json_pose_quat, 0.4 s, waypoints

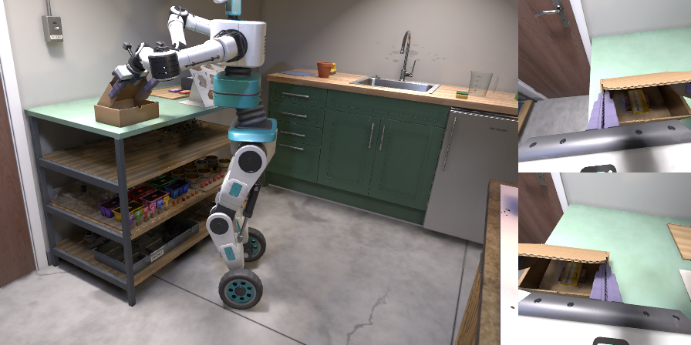R 444 -29 980, 66 -31 -69, -45 -89 -2, 2. L 529 154 981, 66 -31 -68, -41 -91 2, 2. Base. Camera -134 1727 1307, 3 -93 -37, -100 -6 5
{"right": {"position": [0.444, -0.029, 0.980], "rotation": [0.082, 0.893, -0.215, 0.387], "gripper": 0.002}, "left": {"position": [0.529, 0.154, 0.981], "rotation": [0.092, 0.898, -0.187, 0.388], "gripper": 0.002}, "base": [0.000, 0.000, 0.000]}

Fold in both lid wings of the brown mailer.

{"right": {"position": [0.442, -0.028, 0.977], "rotation": [0.084, 0.887, -0.218, 0.398], "gripper": 0.000}, "left": {"position": [0.528, 0.155, 0.977], "rotation": [0.094, 0.895, -0.186, 0.394], "gripper": 0.000}}
